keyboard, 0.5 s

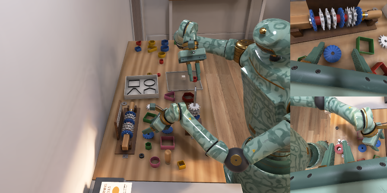R 173 651 957, 9 79 -61, -99 -1 -15, 21. L -35 885 916, -62 70 35, 49 -1 87, 71. Base. Camera 937, -4 61 79, 100 6 0

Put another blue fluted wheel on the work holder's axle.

R> d1 s17 x21 L> a4 f11 s10 e6 x10
